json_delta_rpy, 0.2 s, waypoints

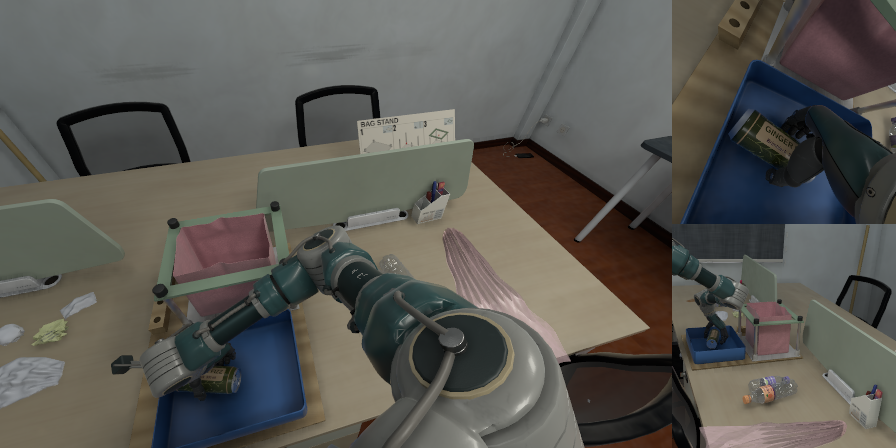R 469 -41 795, -17 21 -96, 62 -74 -27, 68, tips 16 5 124, 21 88 125, 3 88 125, -12 88 122, -28 90 109. Base. Head -50 45. Camera 106 -65 1514, 45 -54 -71, -76 -64 0

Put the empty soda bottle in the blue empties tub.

{"arm": {"position": {"x": 2.8, "y": -3.1, "z": 14.5}, "grip": 0.71, "thumb": {"thumb_x": 0.1, "thumb_y": 0.0, "thumb_z": 0.0}, "index": {"index_x": -0.1, "index_y": 0.6, "index_z": 0.0}, "middle": {"middle_x": 0.0, "middle_y": 0.2, "middle_z": 0.0}, "ring": {"ring_x": 0.1, "ring_y": -0.5, "ring_z": 0.0}}, "base": {"forward": -0.1, "left": -0.4, "turn_left": 0.0}, "head": {"pan": 0.1, "tilt": 0.0}}
